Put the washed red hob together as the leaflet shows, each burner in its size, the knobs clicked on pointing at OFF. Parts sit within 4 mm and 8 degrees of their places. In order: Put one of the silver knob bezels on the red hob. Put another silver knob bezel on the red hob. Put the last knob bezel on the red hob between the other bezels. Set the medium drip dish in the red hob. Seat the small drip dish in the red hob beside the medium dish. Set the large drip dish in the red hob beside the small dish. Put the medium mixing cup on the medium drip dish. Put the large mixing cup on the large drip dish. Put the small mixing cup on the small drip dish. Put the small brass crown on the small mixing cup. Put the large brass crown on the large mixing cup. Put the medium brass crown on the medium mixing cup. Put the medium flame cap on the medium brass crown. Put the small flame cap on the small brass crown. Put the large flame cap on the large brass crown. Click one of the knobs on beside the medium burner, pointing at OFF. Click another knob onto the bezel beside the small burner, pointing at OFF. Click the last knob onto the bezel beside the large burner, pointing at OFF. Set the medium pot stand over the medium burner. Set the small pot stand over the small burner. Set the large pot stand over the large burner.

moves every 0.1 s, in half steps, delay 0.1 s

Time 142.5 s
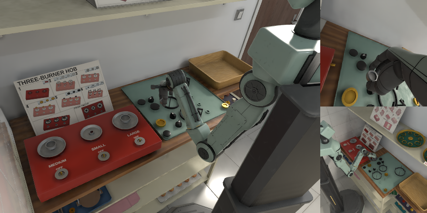C540 R518688487500600500490500600029t520532648i531581650m508580650r486552567e570687409

R409492447500496500500
R409490445498494502500
R409490445
R409492445498496500500
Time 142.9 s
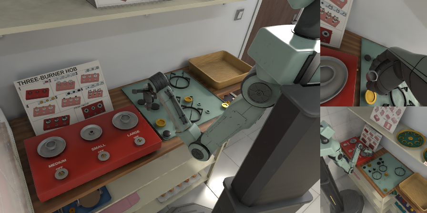C540 R497687474500600500487500599029t520532648i531581650m508580650r486552567e561685409

R409494445500496500500
R409496445500496502500
R409498445498494502500
R411500445
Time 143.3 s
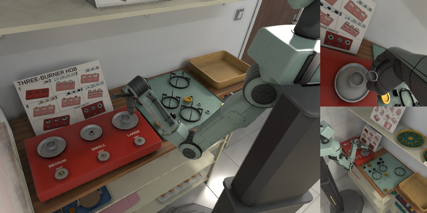C540 R477685462501600501485499599029t520532648i531581650m508580650r487552567e548681407

R409502445500496502500
R409504445500496502500
R409506445498496500500
R413506447498496500500
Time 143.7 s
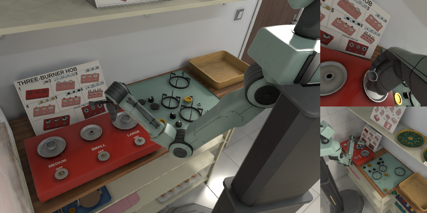C540 R456686449500600500482500598029t520532648i531581650m508580650r486552567e536676404

R421506452500496502500
R434504460500496502500
R448502469
R467502482500498502500
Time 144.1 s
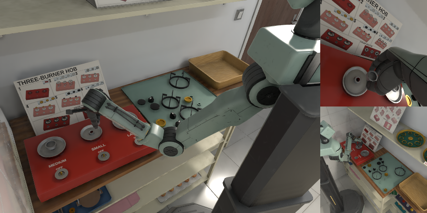C540 R438687438501600500479500598029t520532648i531581650m508580650r487552567e525669400

hold
R500498500
hold
hold
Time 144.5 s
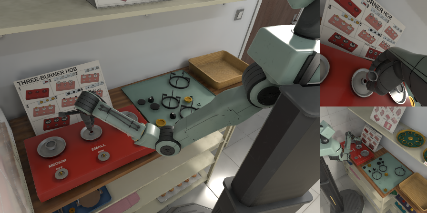C540 R434688436501600500478500598029t520532648i531581650m508580650r487552567e522667399

R502522500
R502542498
R502540498
R502530500
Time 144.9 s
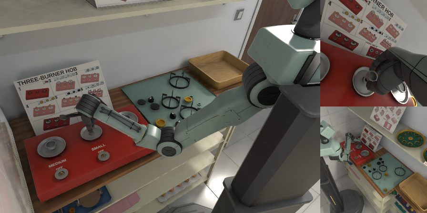C540 R434692436501600500478500598029t520532648i531581650m508580650r486552567e524668399

R500522500
R500516500
hold
hold
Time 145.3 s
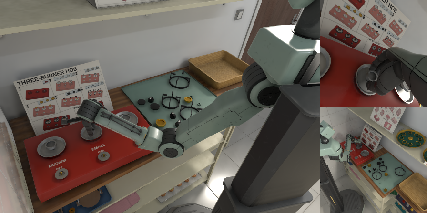C540 R434698436501600500478500598029t520532648i531581650m508580650r487552567e526669399

hold
Rt501513497i499493498m500493497
R500498500t500505499i500498499m500497499
Rt500499500i500501500m500501500
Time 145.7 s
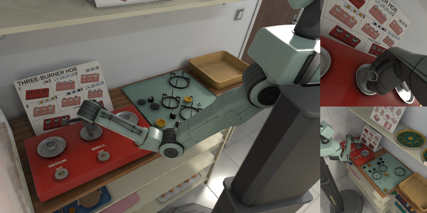C540 R434698436500600500478500598030t520532648i531581649m508580650r487552567e526669399

hold
Ri500501500m500501500
Rt500499500i500501500m500501500
Rt500497500i500503500m500503500
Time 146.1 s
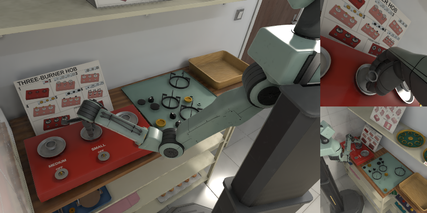C540 R434698436500600500478500598033t520530649i531583649m508582650r487552567e526669399

R502496500t500493500i500507500m500508500r500498504
R506480502t500493500r500498506
R514466507500498500500r500499506
R539470520500494500500t500498500m500501500r500499507
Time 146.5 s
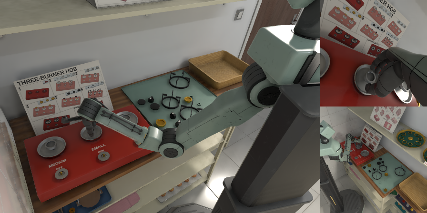C540 R435695436500600500478500597047t519523649i531589649m508589650r487550571e526669399

R568482532500490500500r500499506
R588492541500488500500r500498505
R597496545500486498500r500499503
R599498545500486498500
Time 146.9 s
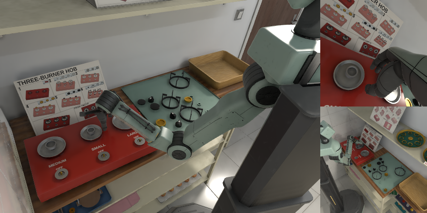C540 R451691444500600500470500595048t519522649i531590649m508590650r487549578e535675401

R599498547500486498500
R597498547500486498500
R597500547500486498500
R599502547500486500500
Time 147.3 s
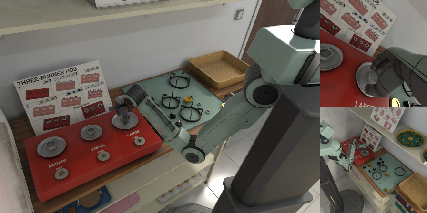C540 R473690454500600500459500591048t519522649i531590649m508590650r487548579e552683404

R599504545500486500500
R597506545500486498500
R597510545500486498500
R595510545500486500500
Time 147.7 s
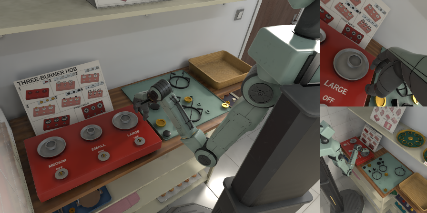C540 R495691464500600500449500586048t519522649i531590649m508590650r487548579e568687404

R593510545500486500500
R590508543502488498500
R590508541502488498500
R588510541500488498500
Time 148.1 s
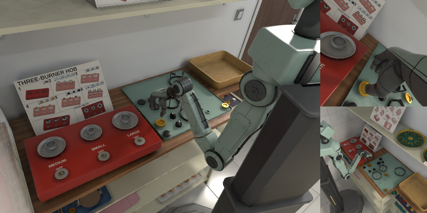C540 R516693474500600500440500580048t519522649i531590649m508590650r487548579e579689400

R584510539500488498500
R584508539500488500500
R586508541500488500500
R588508543502488498500
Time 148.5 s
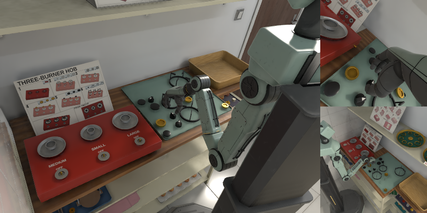C540 R535695483499600500432500573048t519522649i531590649m508590650r487548579e583689399

R590510543502486498500
R592510543500486498500
R595510545500486498500
R597510547500486498500
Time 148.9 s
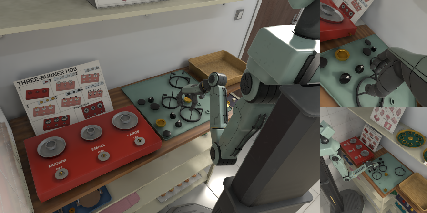C540 R556697493499600500424499565048t519522649i531590649m508590650r487548579e585689404

R597510547500486498500
R597510545500486498500
R597514545500486498500
R597516545500486498500
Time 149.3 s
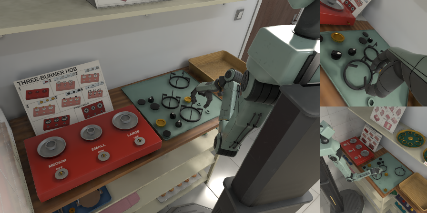C540 R577700503499600500417499556048t519522649i531590649m508590650r487548579e590687416

R597516545500486498500
R597514547500486498500
R597514547500488498500
R593514545500488498500
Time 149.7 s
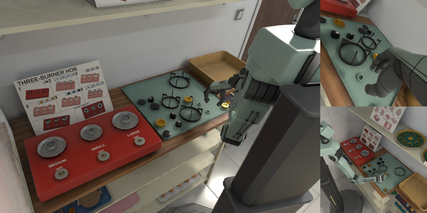C540 R599704513499600500412499547048t519522649i531590649m508590650r487548579e600682429

R586514539500488498500
R578512536500488498500
R562510529502490498500
R543506520502494498500
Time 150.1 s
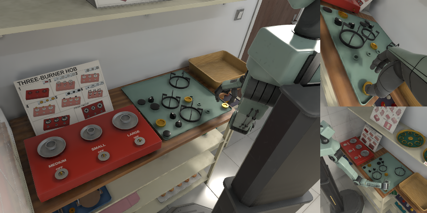C540 R618707522499600500408499538048t519522649i531590649m508590650r487548579e610674441

R521502509
hold
hold
hold
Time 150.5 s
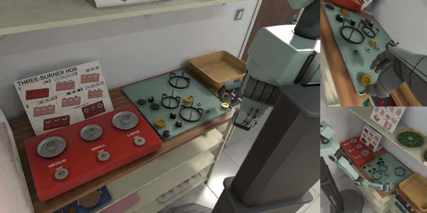C540 R622707524500600500407500536048t519522649i531590649m508590650r487548579e614671444

R500502502
R500520502
R500536500
R498536498
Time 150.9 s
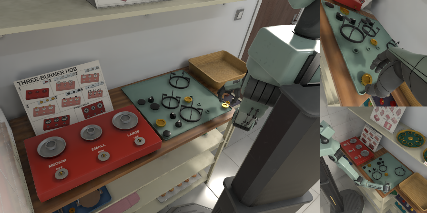C540 R622710524500600500407500536048t519522649i531590649m508590650r487548579e614671444

R500530498
R500522500
R500516500
R500510500
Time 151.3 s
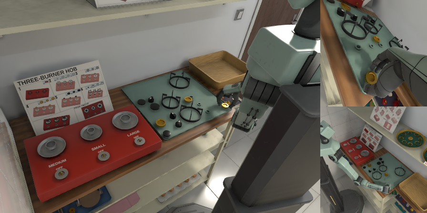C540 R622716524500600500407500536048t519522649i531590649m508590650r487548579e613672443

R500508500
R500504500
hold
hold
Rt500503500i500498500m500496500
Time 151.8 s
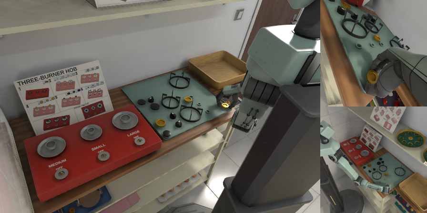C540 R622718524500600500407500536048t520523649i531590649m508590650r487548579e613672442

Rt500505500i500496500m500495500
Rm500495500
Rt500504500i500496500m500495500
Rt500504500i500496500m500495500
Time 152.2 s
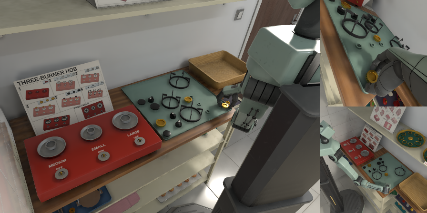C540 R622718524500600500407500537040t520527649i531586649m508585650r487548579e613672442

Rm500498500
Rt500499500i500496501m500500499
Rt500502499i499500500m500498499
Rt500508499i499499500m500495499r500500498
Rt501513498i499497499m500493499r500500496
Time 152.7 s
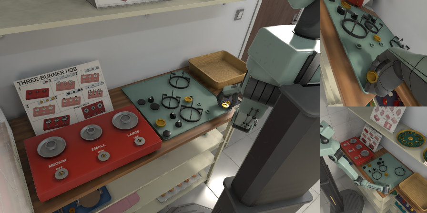C540 R622718524500600500407500536037t520527649i531583650m508583650r487548579e613672442

R496490498t500510498i500497499m500495499
R488472495i500496499m500494498r500500496
R469462486t500509498r500500497
R447462475r500500497
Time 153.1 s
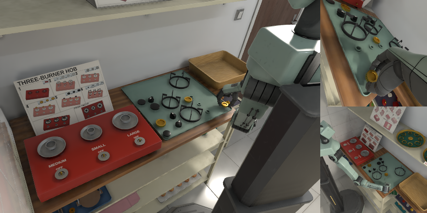C540 R620714523500600500407500537035t520528648i531583650m508582650r487549575e612673442

R424466464t500511498i499495499m499493498r500501497
R412466459t500512498r500501497
R408468457t500513498r500501497
R406468457m500493498r500501497
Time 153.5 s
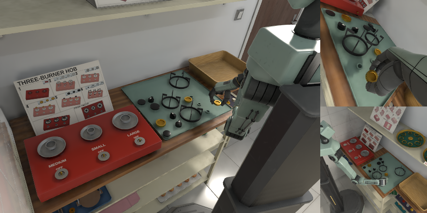C540 R603706515501600501407500537035t520529648i531583650m508582650r487550571e604678435

R406468457i499494499
R405470455
R403476455r500502499
R401482455
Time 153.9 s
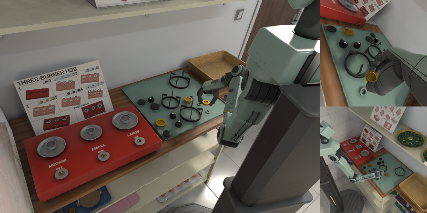C540 R582699505501600501407501537034t520529649i531583650m508582650r487550568e595683427

R401488455
R403492455
R403492455
R401492455
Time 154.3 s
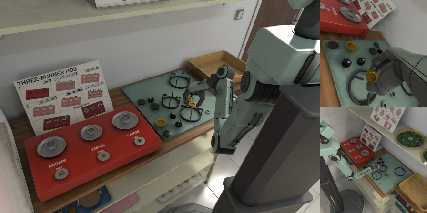C540 R560696495501600500407501537034t520529649i531583650m508582650r487552568e588686418

R401492455
R401492455
R401490455
R401492455
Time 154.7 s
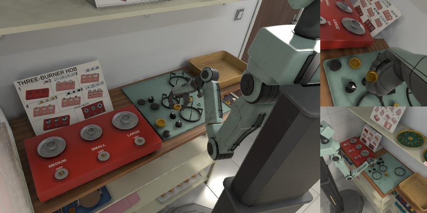C540 R538695485501600500407501537034t520529649i531583650m508582650r487552568e583688411

R401492455
R401492455
R401490455
R401490455
